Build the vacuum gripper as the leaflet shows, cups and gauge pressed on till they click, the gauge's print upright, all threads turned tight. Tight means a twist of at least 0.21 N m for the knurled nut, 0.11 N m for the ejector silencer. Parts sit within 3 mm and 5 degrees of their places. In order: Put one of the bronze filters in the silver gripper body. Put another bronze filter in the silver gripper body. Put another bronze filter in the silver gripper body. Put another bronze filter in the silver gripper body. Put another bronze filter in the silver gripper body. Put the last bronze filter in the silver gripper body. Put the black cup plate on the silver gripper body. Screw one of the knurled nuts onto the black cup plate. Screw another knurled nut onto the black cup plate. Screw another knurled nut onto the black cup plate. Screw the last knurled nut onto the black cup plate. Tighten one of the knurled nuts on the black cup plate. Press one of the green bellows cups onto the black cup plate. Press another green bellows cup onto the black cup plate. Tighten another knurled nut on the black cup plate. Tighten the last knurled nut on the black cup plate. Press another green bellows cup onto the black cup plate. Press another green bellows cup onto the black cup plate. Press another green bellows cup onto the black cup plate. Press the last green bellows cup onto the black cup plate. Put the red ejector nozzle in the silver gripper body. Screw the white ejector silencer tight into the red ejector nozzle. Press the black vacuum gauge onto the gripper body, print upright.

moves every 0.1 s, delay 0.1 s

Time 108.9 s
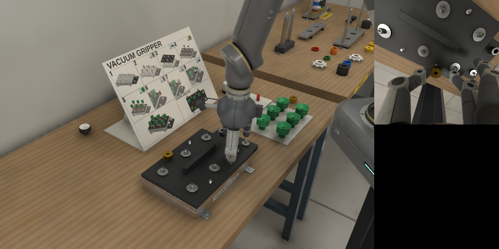C534 R529651443500600500522500598020t500476675i530595676m500519678r470599675e554493408

hold
hold
R500502500
R500504500501500500500
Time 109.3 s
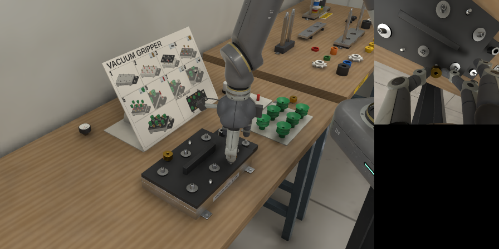C534 R529651443500600500522500598020t500476675i530595676m500519678r470599675e554493408

R500505500
R499504500
R500504500
R500504500
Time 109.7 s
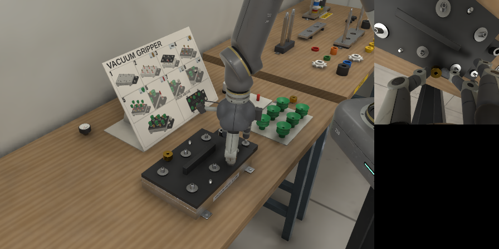C534 R529653443500600501522499598020t500476675i530595676m500519678r470599675e552494408

R500505500
R500504500
R500499500
hold
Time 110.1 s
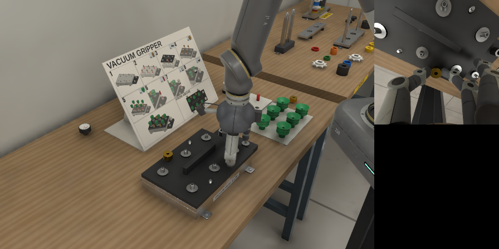C534 R529654443500600501522499598020t500476675i530595676m500519678r470599675e551495409

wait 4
Rt500512496m500482493
R501500500500499500500t500505499m500492498
Rt500499500m500501500
Rt500498500m500502500
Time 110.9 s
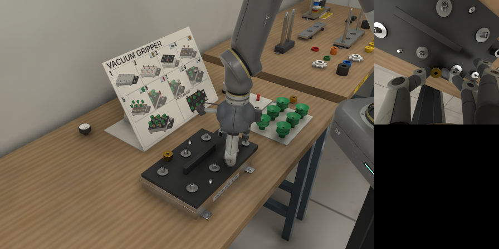C534 R529654443500600501521499598021t500475676i530595676m500520678r470599675e552495409

R500500500499501500500
R497499499
R487498493
R480499487
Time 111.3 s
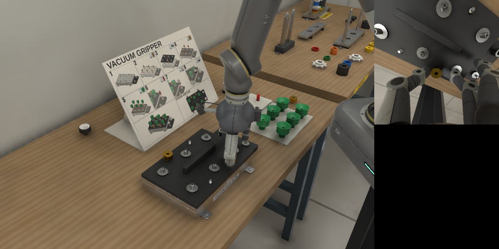C534 R528654443500600500522500598026t500473676i530595676m500523678r470599675e552495409

R495500492t500501500
R516500500m500494498
R526500496m500492498
R526500490t500501500m500490497
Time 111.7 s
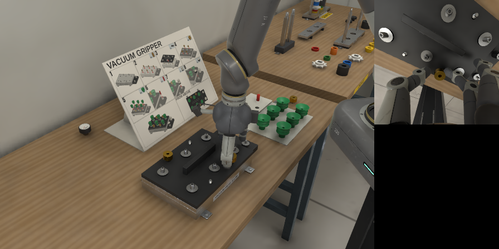C534 R528654441500600500521500598031t500474676i530595676m500528679r470599675e551495407

R518500505m500488497
R509500525m500489497
R495501521i500510495m500501500r500508495
R481501505t500499500i500519490m500505501r500514491
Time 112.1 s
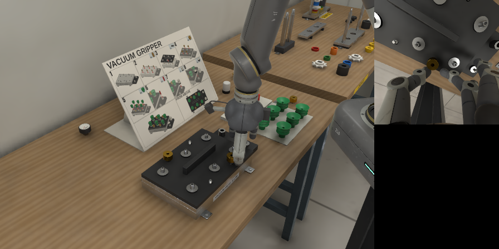C534 R534654445500600500522500598021t500473676i530595676m500517677r470599675e554493412

R472500505i500516491m500506501r500514491
R472501511t500505499i500510494m500504501r500510493
R481500495t500508498r500505497
R492499474t500508498
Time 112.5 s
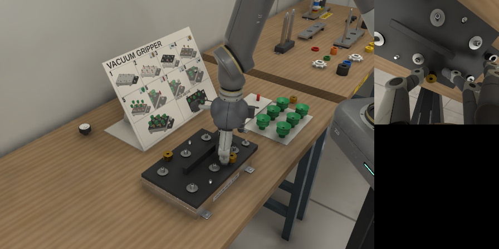C534 R524654447500600500521500598029t500471676i530613667m500523678r470614666e550496411

R506499478t500503499i500504497r500504497
R519500496t500499500i500507494r500506495
R528501497499501500500
R527501491m500495499
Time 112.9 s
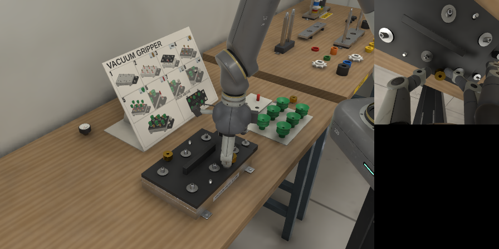C534 R528654441500600500521500598030t500475675i530618663m500529679r470619662e551495407

R519500505m500493498
R509500526
R494501522i500502498m500499500r500502498
R480500504i500503498
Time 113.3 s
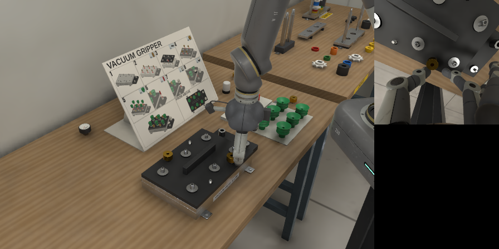C534 R535654445500600499522501598027t500472676i530621660m500523678r470621660e554493413

R471500505t500503500r500502498
R473501511t500506499m500501500
R482500495t500507499
R492500474t500508499
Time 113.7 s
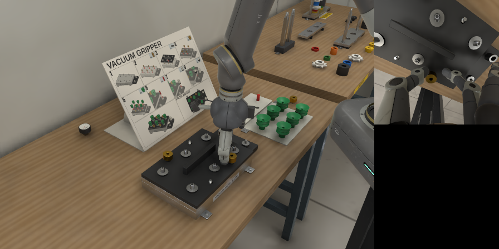C534 R524654447500600500522500598029t500471676i530624658m500524678r470623658e550496411

R506500478t500502500
R520500496i500500499r500501499
R528500497t500498500
R526500491i500501498m500494499
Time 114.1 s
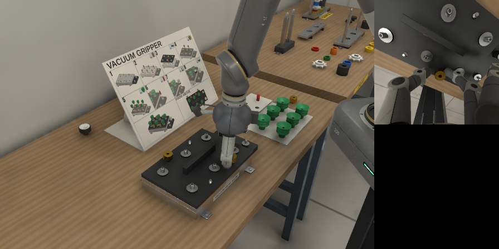C534 R528654441500600500522500598030t500475676i530622659m500529679r470624657e551495408

R518500505i500503497m500493499
R509500526i500503498m500494499
R494501522m500499500
R481500504i500505496m500501500
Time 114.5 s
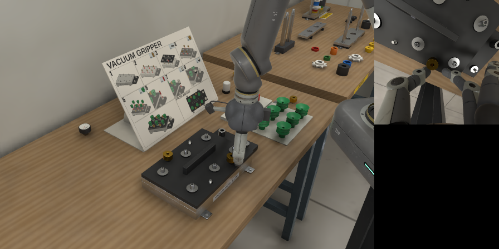C534 R535654445500600499522501598028t500472676i530621661m500523678r470624657e554493413

R472500505t500504499
R473501511t500506499
R481500495t500507499
R492500474t500508499i500502498
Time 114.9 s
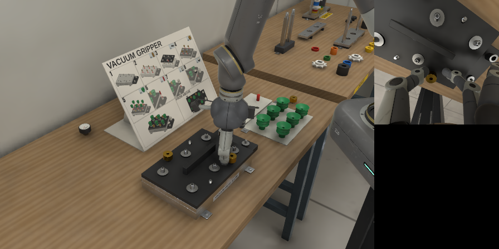C534 R524654447500600500522500598029t500471676i530623659m500524678r470625657e550496411

R507500479t500503499
R520500496t500500499
R527500497t500498500i500503497
R526500490m500494498
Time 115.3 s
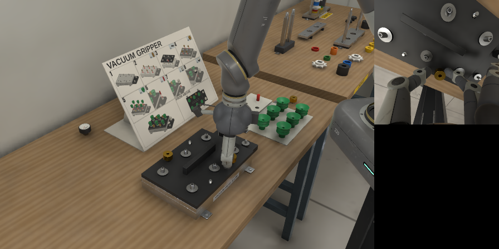C534 R528654441500600500522500598030t500475675i530623659m500529679r470625657e551495408

R518500505m500493498
R509500527
R494501522m500499500
R480500504m500501500
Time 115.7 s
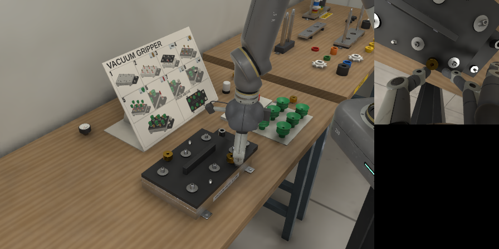C534 R535654446500600500522500598027t500472676i530622659m500523677r470625657e554493413

R471499504m500501501
R473501511t500506499
R482501495t500507498
R492500474t500508498
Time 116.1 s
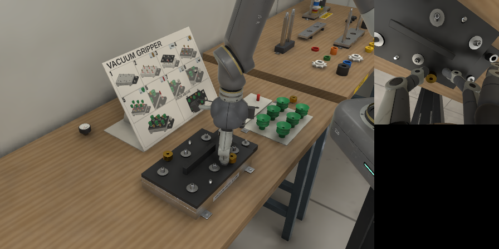C534 R524655447500600500522500598030t500471677i530622659m500524678r470625657e550496411

R506499478t500503500
R520500496t500500501
R527501497t500498501m500497499
R526500490m500494498
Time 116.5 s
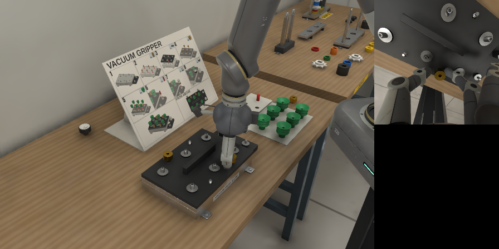C534 R528655441500600500522500598030t500475676i530622659m500529680r470625657e551495408

R519500506t500499500m500493498
R509500526m500493498
R493501522m500499500
R480500504m500501500
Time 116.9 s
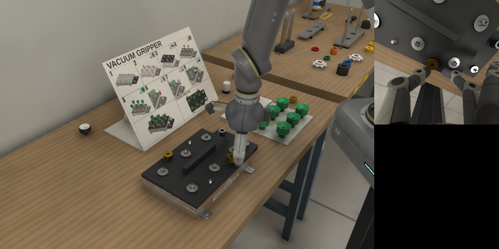C534 R535655445500600499522501598027t500472677i530622659m500522678r470625657e554493413

R472500504t500503499
R474501511t500506498
R482500496t500507498
R491500474t500508498
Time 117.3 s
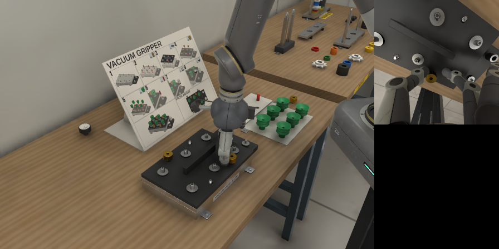C534 R524655447500600500522500598029t500471676i530622659m500524678r470625657e549496411

R506500478t500503499
R520500496t500500501
R528500497t500498501
R526500490
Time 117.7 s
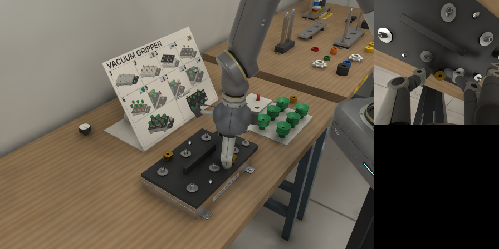C534 R528655441500600500522500598030t500475676i530622659m500529679r470625657e551495408

R518500505t500499500m500493499
R509500526
R494501522m500499500
R480500505
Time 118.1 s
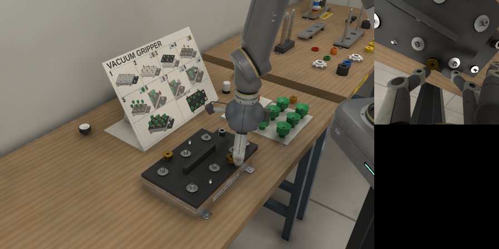C534 R535655445500600500522500598027t500472676i530622659m500523678r470625657e554493413

R472500505t500503499
R474501514t500506499m500501500
R486500513t500507498
Rt500508498
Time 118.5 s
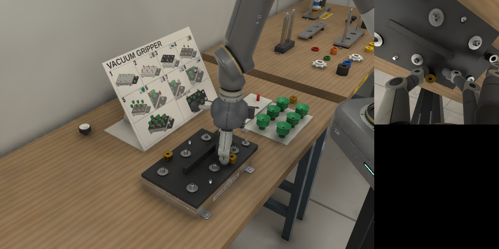C534 R524655448500600500522500598031t500470677i530622659m500524678r470625657e549497412

Rt500507498
R501500500t500507498
R500500498
R497500482
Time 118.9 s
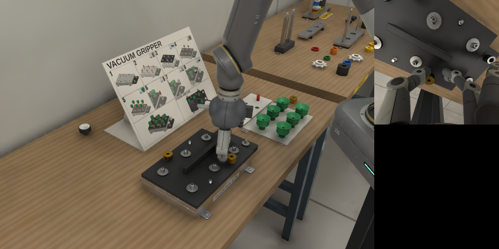C534 R524655448500600500522500597026t500474676i530622659m500524678r470625657e549497412

R496500469
R507499479t500499500
R520500496t500497501
R527501496t500496501
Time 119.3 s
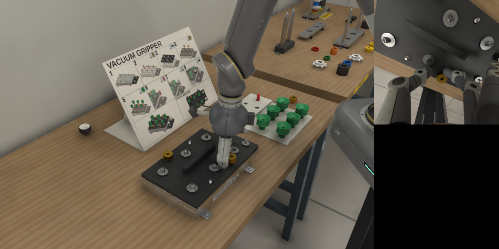C534 R525655440499600501522499598027t500478675i530622659m500528679r470625657e550496407

R526500491m500494499
R519500506m500493499
R509501526m500494499
R494501522m500499500
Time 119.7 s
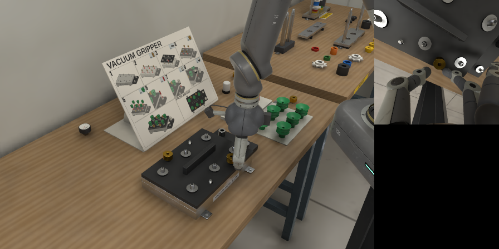C534 R534655442500600500522500598026t500474675i530622659m500524678r470625657e554493411

R480500504
R472499505m500501500
R473501511t500506499
R481500495t500507499
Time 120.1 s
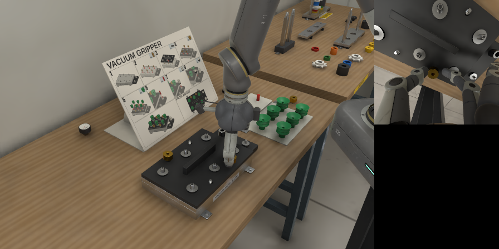C534 R527655446500600500522500598032t500468677i530622659m500523678r470625657e551496412

R491500474t500508499
R507499478t500503500
R520500496t500500499
R528501497t500498500
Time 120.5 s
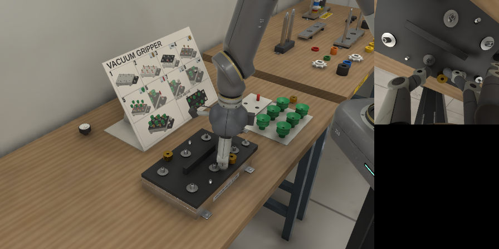C534 R525655440499600501522499598029t500475676i530622659m500528679r470625657e550496407

R526500491m500494498
R518500506m500493498
R509501526
R494501522m500499500
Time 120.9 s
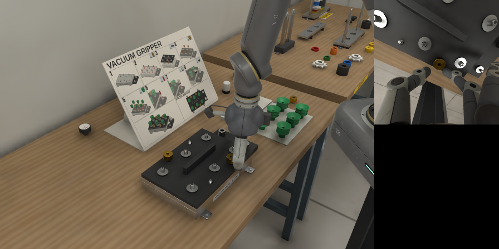C534 R534655442500600500522500598026t500474676i530622659m500524678r470625657e554493412

R481500504m500501500
R472499505t500504499
R473501511t500507499
R481500495t500508498
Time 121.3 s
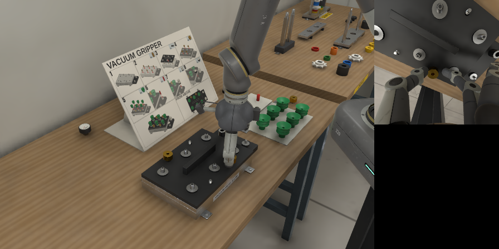C534 R527655446500600500522500598032t500468677i530622659m500524678r470625657e551496412

R492500474t500508498
R506499478t500503499
R520500496t500499500
R527501497
